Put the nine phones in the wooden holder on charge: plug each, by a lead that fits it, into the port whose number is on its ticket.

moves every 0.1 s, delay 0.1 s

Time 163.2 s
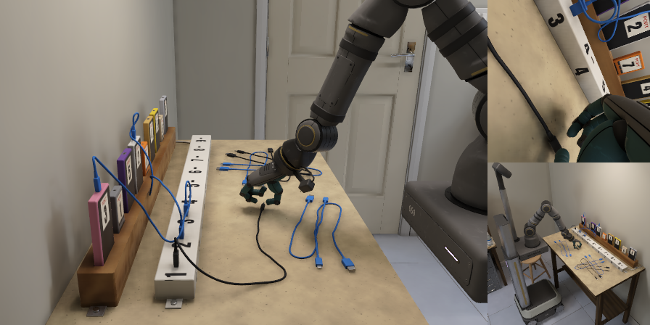C519 R511606481504593536402498517008t514524590i515555591m505536562e569492450

R500506501t501504499i501495499m500500499
Rt500495503i499504503m500500501
Rt500497502i499504502
Rt500495503i499506503
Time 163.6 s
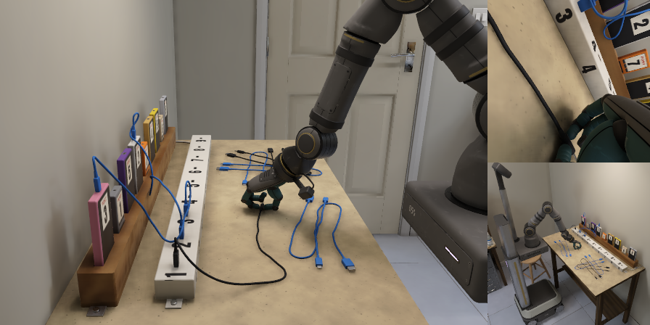C519 R511608480504593536402498517002t515528588i516550589m505536561e568494451

Ri499505503
Rt500495503i499505503
Rt500502501i500497501
Ri500496501
hold
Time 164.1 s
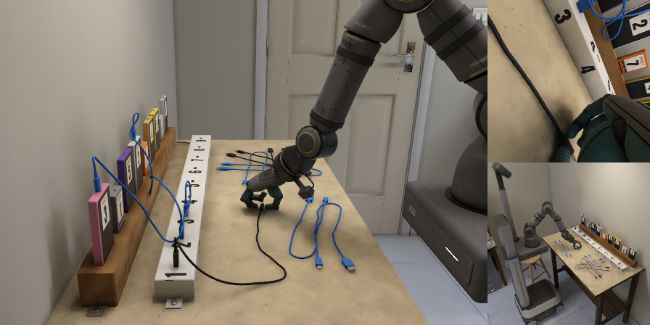C519 R511608480504593536402497517005t515527590i515552591m505536562e568493451

Rt500502500i500496500
Rt500503501i500496501
Ri500496501
Rt500500501i500498501
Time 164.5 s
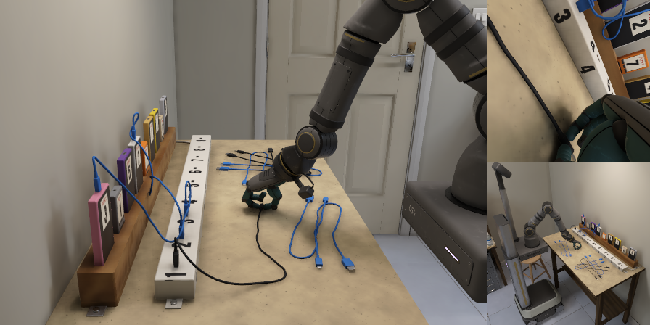C519 R511608481504593536402497518000t514530590i515548591m505536562e568493451

Rt501500499i501498499
Rt501503497i501496497m500500498
Rt501506496i501494496m500500497
Ri501495498
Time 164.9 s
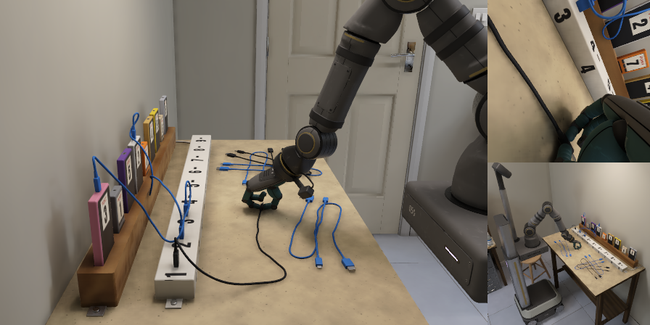C519 R511608481504593536402497518000t514530589i516547590m505536561e568494451

Rt501506498i501494498m500500497
hold
Rm500500497
hold
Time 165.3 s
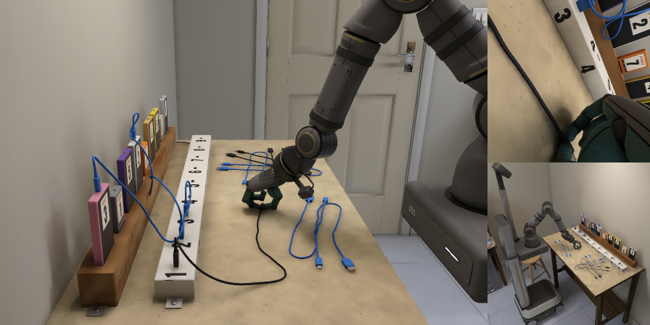C519 R511608481504593536402497518000t514530589i516547590m505536557e568494451

hold
R500491499500501500500t501509496i501491496m500500498
R499478497499503502500t502509496m500500498
R494462491495509510500i502492496
R489454483490516517500t501505498i501495498m500501498
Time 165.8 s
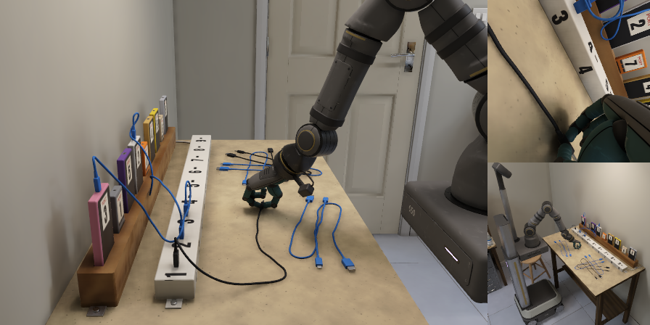C519 R511606480504593535402497519000t514530590i515547591m505536555e569492450

R483455474485521522500t501504498i501496498
R478460467483522523500
R475466463481522524500t501505498i501494497
R473469460481521524500t501507497i501493496
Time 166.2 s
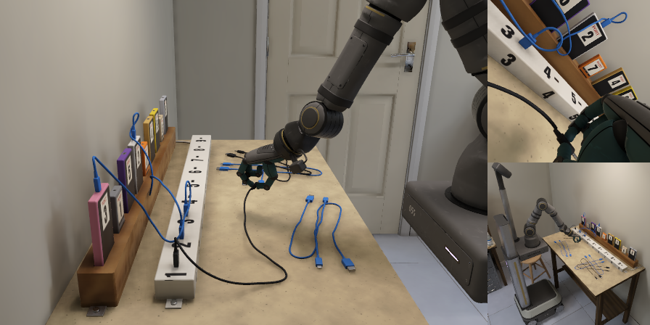C519 R505590471486597520412479543000t515530590i516547591m505537553e579484444

R473471460480521524500
R473472460479520524500t501509496i502492495
R474474461479520524500t501510495i502491494
R475474461479519525500
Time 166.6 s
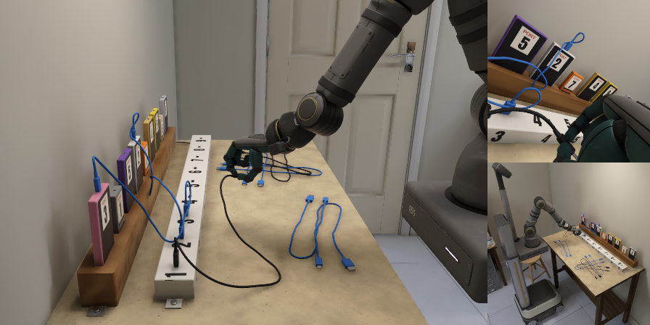C519 R496581458466594505431471566000t515531590i516547591m505537553e580483441

R475476462479519525500i499490494
R474477464479518526500
R469481469479518526500
R464484476480517527500
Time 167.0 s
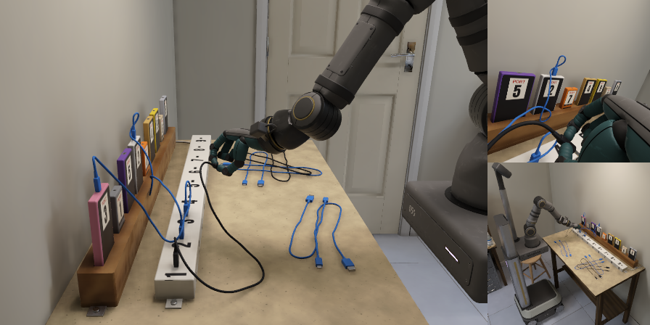C519 R487572445440580494456474586000t514531590i516547592m505537553e578484438

R459490483480516528500e467523501
R456495491480516528500e462529503
R455501495480515528500
R458505498482514526500
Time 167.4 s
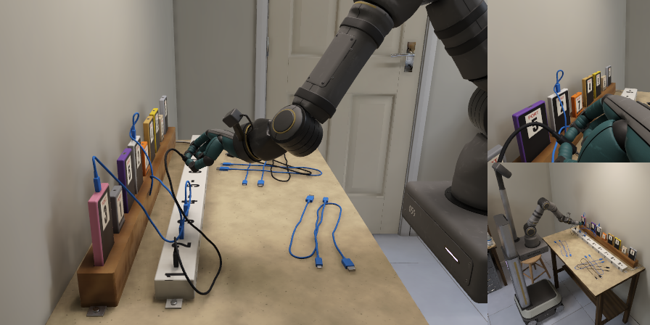C519 R472567438415552492484488598000t514531590i516547592m505537553e565493438

R471505499488510519500
R485503500
hold
R499500500499500501500t502506498i502493496
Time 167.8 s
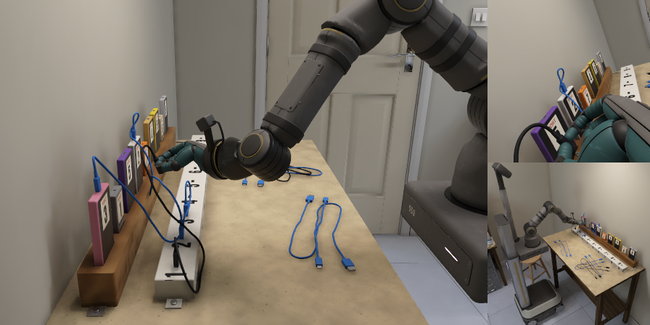C519 R462568437406534496496499600000t514531590i516547591m505537553e558500437

Rt502503499i501495497
hold
hold
R500499501
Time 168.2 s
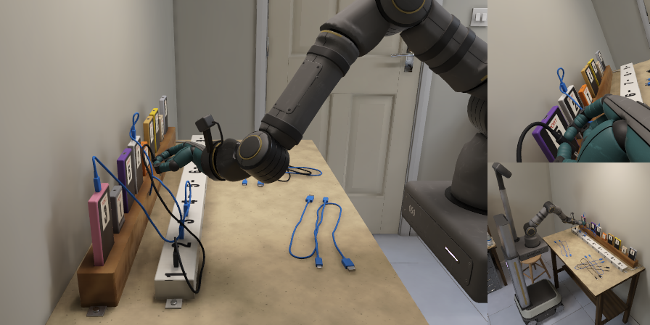C519 R462568437406533496496500600000t515530590i516547592m505537553e558500437

hold
R497500499500500502500
R489500494499500507500
R480501489499500512500
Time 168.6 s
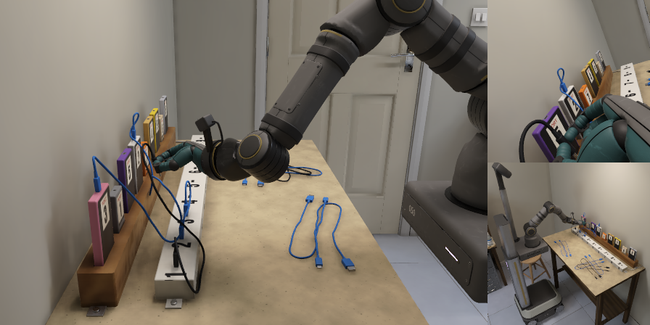C519 R461568437405532496496500600000t515530590i516547592m505537553e557501437

R474501486499500515500
R472502485499500517500
R472502485498500517500t500505498i501494497
R474502485498500516500t500506497i501493496
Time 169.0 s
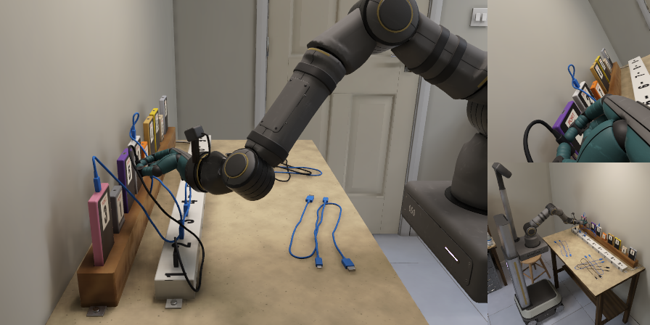C519 R454568433402518496496501600000t515530590i516547592m505537553e552509434

R479504490499500511500t501507497i502492495
R486505495t501508496i502491494
R492504499i501493496
Rt500505498i499495498
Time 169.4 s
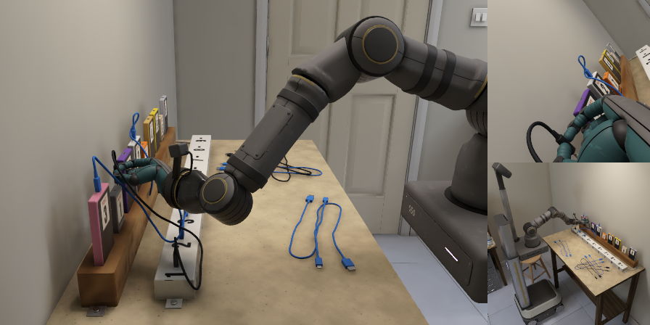C519 R446569429400504496496502600000t515531590i517546592m505537553e548519430

hold
hold
hold
hold
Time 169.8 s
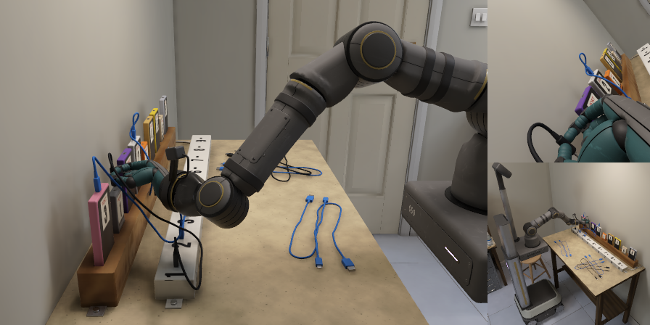C519 R445569429400504496496502600000t514531590i515547592m505537553e547520430

hold
R501500501
hold
hold
R500499501
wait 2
R500499500
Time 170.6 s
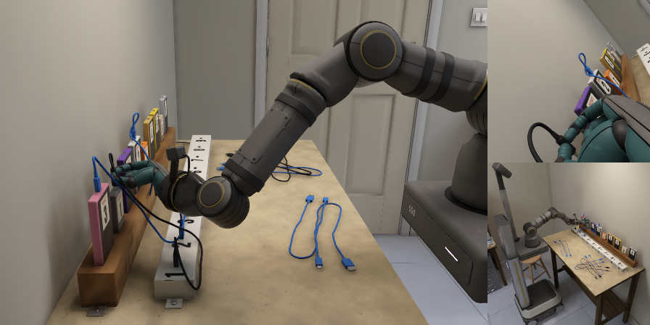C519 R446569429400504496496502600000t514531590i515547592m505537553e547520430

R500500499
R500501499
R500502499
R500503500
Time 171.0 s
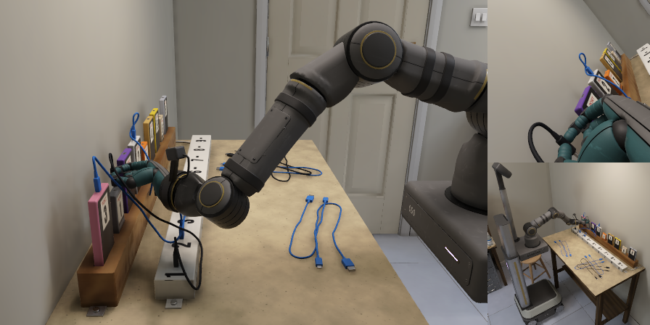C519 R446569428400504496496502600000t514531590i515547592m505537553e547520430

R500503500
R500504500
R500504500
R500504501
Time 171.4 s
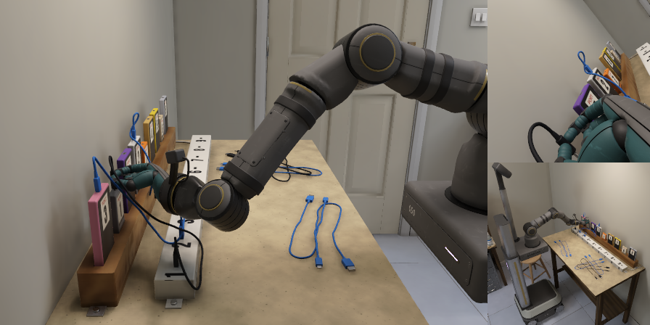C519 R445571428400504496496502600000t514531590i515547592m505537553e547521430

R500503501
R500503501
Rt501506497i501493496
Rt501508497
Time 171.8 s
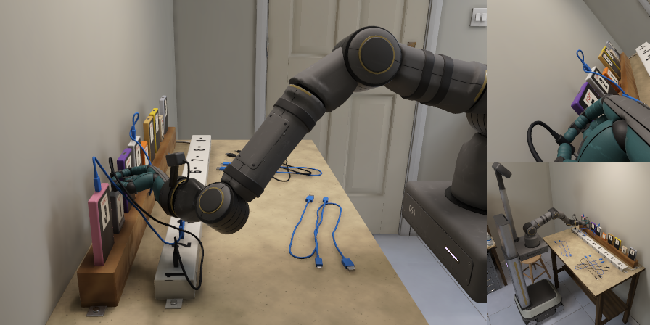C519 R445572428400503496496502600000t514531590i515547592m505537553e547522430

Rt501509496i502491495
Rt501510495i502490494
Rt501511494i502489493
Rt502517490i502484489m500500501
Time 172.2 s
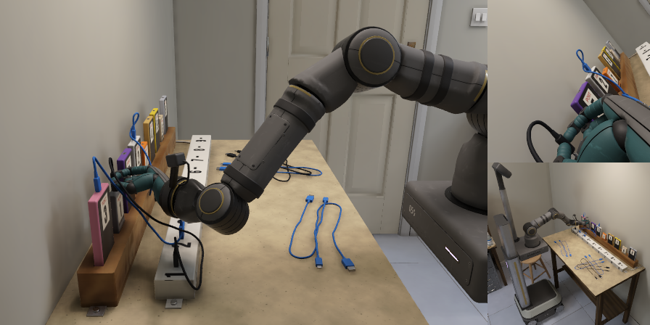C519 R445572428400503496496502600000t515531590i517546592m505537553e547522430

R500501501t503521486i503480484
R500502501t503522485
R500503501501500500500i504480483
Rt504522485m500500499
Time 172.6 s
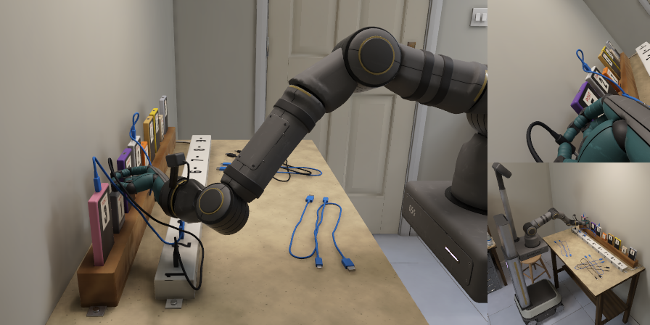C519 R445572428400503496496502600000t514531590i516546592m505537553e547522430

R500504500
R500504500501500499500
R500505500
R500504500501499500500
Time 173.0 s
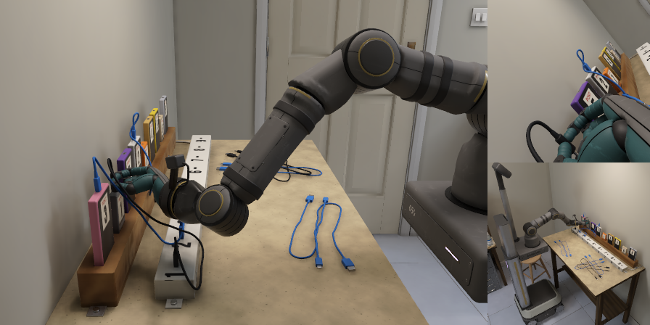C519 R445572428400503496496501600000t515532590i516546592m505537553e547522429

hold
hold
hold
R501502501498500503500
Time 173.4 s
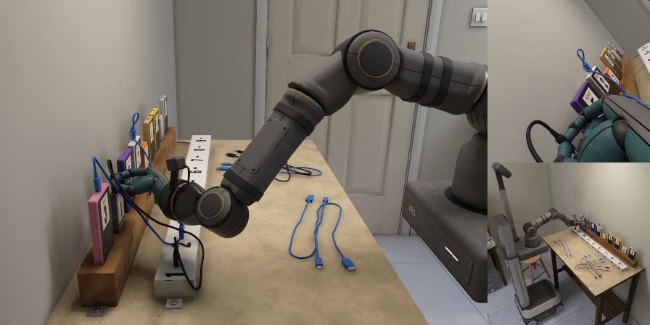C519 R445573428400503495495500600000t515532590i516546592m505537553e546523429

R501503501497500505500
R501504501498500505500
R500505501
R500506501501500501500
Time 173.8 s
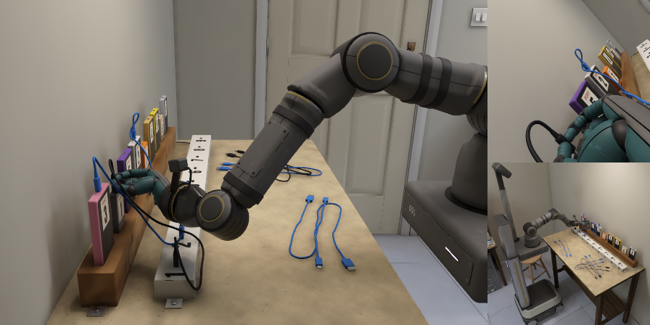C519 R445573428400499495495502600000t515532590i516546592m505537553e546524429

R500507501
R500507500502499500500
R500507500
R500508500
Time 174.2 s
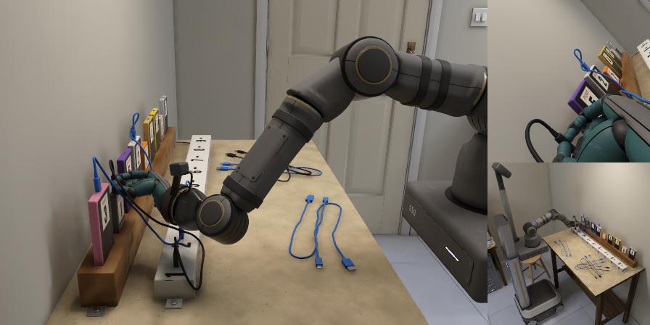C519 R445573428400497495495500600000t516532590i516546592m505537553e546525429

R500508500
R500509500
R500509500500500499500
R500509500
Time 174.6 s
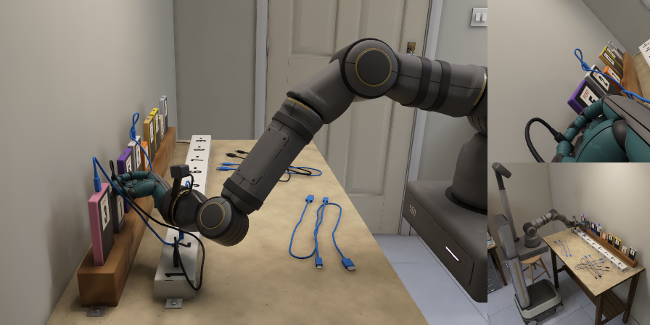C519 R445574428400497494494499600000t516532590i516546592m505537553e546526429

R500506500
hold
hold
R500503500499500499500t501519487i504482486m500500501
R500500500497500499500t500508495i502493493m500500504
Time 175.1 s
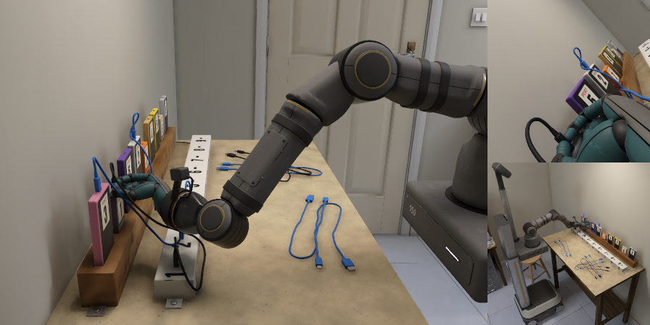C519 R445575428400497494494499600000t516532590i516546592m505537553e545526429

R500497500496500499500t498495499i499506498m500500505
R502495500495500500500t498489501i498511500m500498507
R512493501t498488502i496512500m500499506
R523492501498500500500t499491501i497508501m500500505
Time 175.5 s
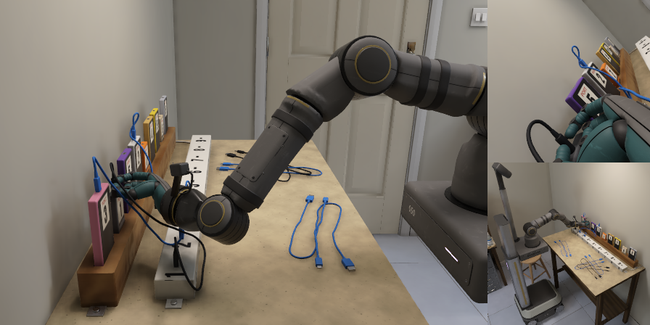C519 R446574428400498494494504600006t515525590i516553591m505536559e546525429

R532491502502499497500t500497500i499502500
R538491502506498493500t500500499
R544490503514495486500
R550491503521493479500
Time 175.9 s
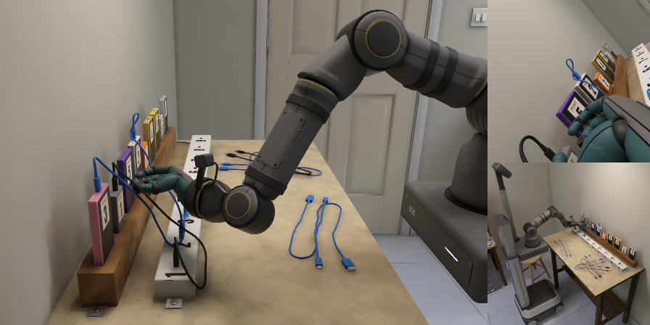C519 R456571429400503493493501600014t514521591i514558591m505537563e549516431

R554492502525491474500
R556494501528491473500
R556497497529491472500
R556499491529490472500
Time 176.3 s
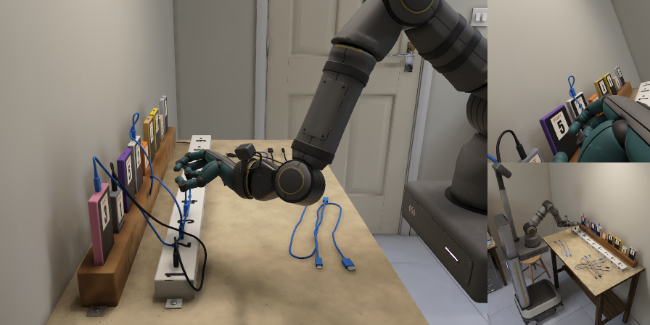C519 R477570429408537488477473594014t514521590i514558591m505537563e562496432

R554502483528490471500
R553503477528490471500
R551505471528490471500
R551506468527490471500
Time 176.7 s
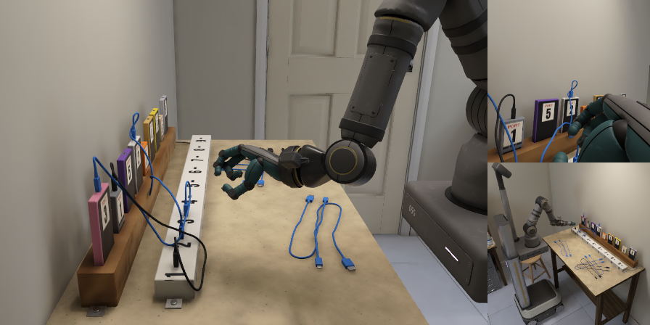C519 R493571424423564494458457580014t514521590i514558591m505537563e572488430

R550507466525490470500
R549507466523490470500
R549508465521490470500
R549508465520491470500
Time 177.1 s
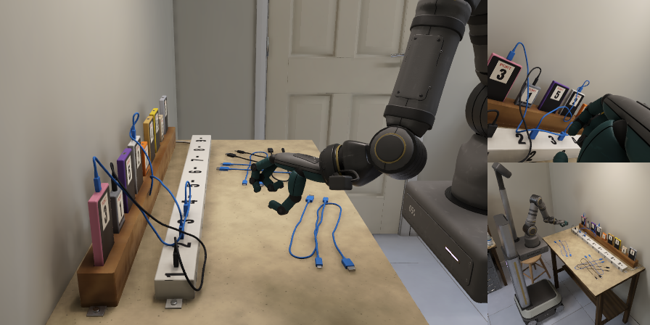C519 R511574413447585509436454561014t514521590i514558591m505537563e582482426

R551509464519491468500
R552511463517490467500
R551518463515489465500
R547526465513489465500
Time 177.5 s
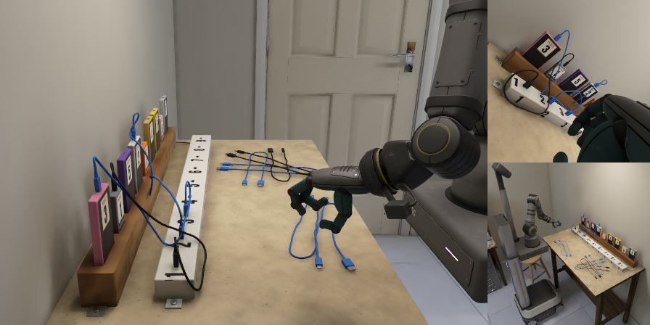C519 R529578402477594524416468544014t514521590i514558591m505537563e588480424

R535537473509491469500e470516488
R522542483506492476500e463521488
R510533492503495485500
R504518497
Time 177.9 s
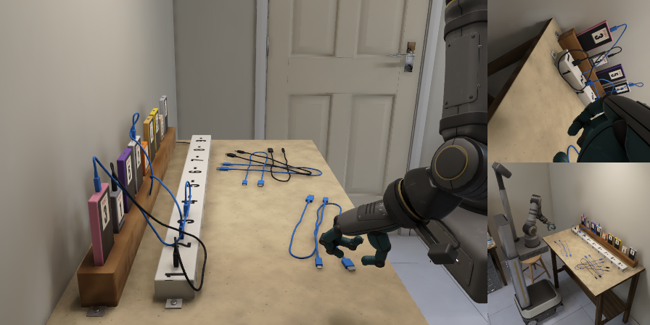C519 R541590394505594535406493532014t514521590i514558591m505537563e580484419

R501506500500499497500
hold
hold
hold
hold
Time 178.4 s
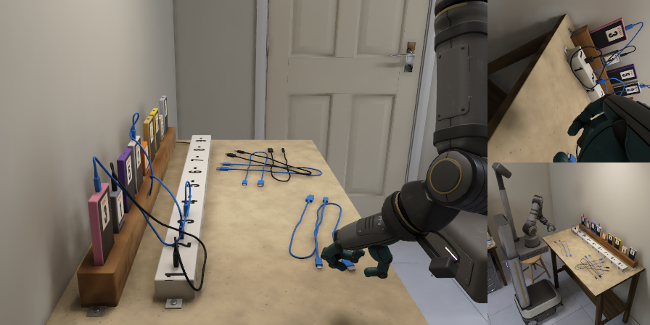C519 R542593394509593535405497531014t514521590i514558591m505537563e577487418

hold
B500495500
B500486500
B500476500
B499467500
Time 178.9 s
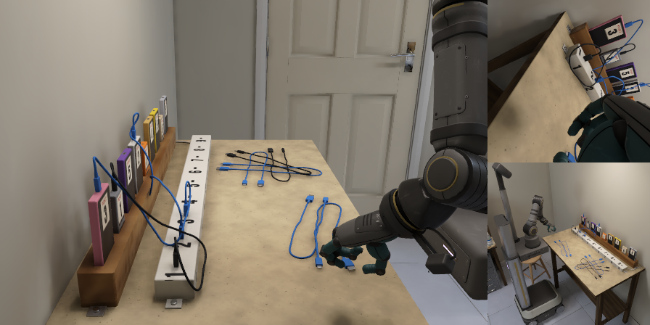C519 R541593397509593535405497531014t514521590i514558591m505537563e576487421

B499458500
B500450499
B500443499
B499438500
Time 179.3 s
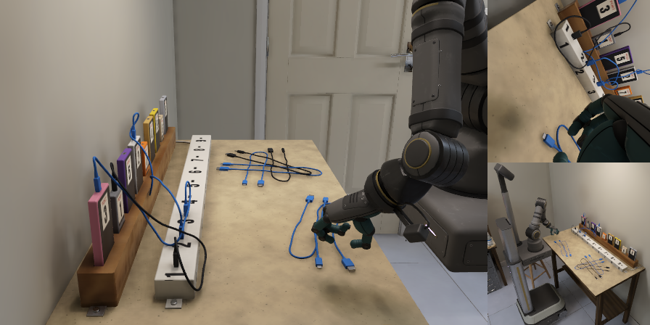C519 R541593420509593535405497531014t514521590i514558591m505537563e576487445

B499435500
B499432500
B499431500
B499432500
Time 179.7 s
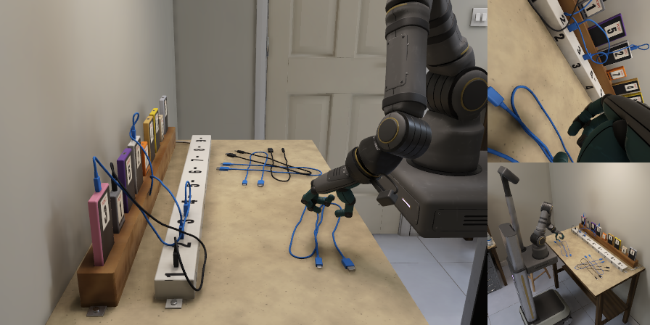C519 R540593446509593535405497531014t514521590i514558591m505537563e575487466

B499435499
B500438499
R500500500 B500443500
B499450500
